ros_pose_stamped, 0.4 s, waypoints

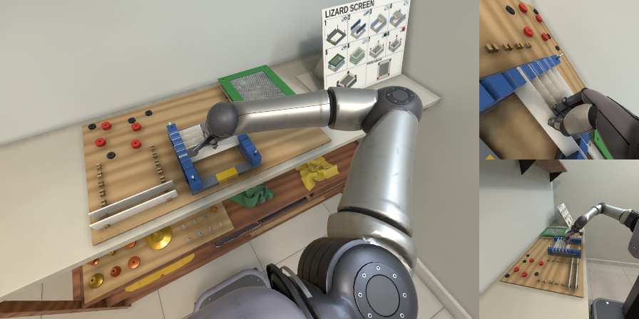R 488 -134 939, -3 -6 -100, 100 4 -3, 0, tips 12 33 104, 20 45 106, 4 45 106, -8 36 47. Base. Head -27 56. Camera 114 -34 1414, 51 -25 -83, -45 -89 0
pose: {position: {x: 0.4876, y: -0.1337, z: 0.9389}, orientation: {x: 0.693, y: 0.720, z: -0.031, w: 0.010}}
gripper: {position: 0.0000}
thumb: {thumb_x: 0.0124, thumb_y: 0.0333, thumb_z: 0.1039}
index: {index_x: 0.0199, index_y: 0.0451, index_z: 0.1058}
middle: {middle_x: 0.0045, middle_y: 0.0447, middle_z: 0.1062}
ring: {ring_x: -0.0083, ring_y: 0.0357, ring_z: 0.0473}
base: {forward: 0.0000, left: 0.0000, turn_left: 0.000}
head: {pan: -0.464, tilt: 0.970}

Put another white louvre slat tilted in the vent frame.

pose: {position: {x: 0.4850, y: -0.1341, z: 0.9382}, orientation: {x: 0.693, y: 0.720, z: -0.031, w: 0.010}}
gripper: {position: 0.0033}
thumb: {thumb_x: 0.0125, thumb_y: 0.0303, thumb_z: 0.1039}
index: {index_x: 0.0195, index_y: 0.0479, index_z: 0.1061}
middle: {middle_x: 0.0046, middle_y: 0.0474, middle_z: 0.1067}
ring: {ring_x: -0.0082, ring_y: 0.0353, ring_z: 0.0476}
base: {forward: 0.0001, left: -0.0001, turn_left: 0.000}
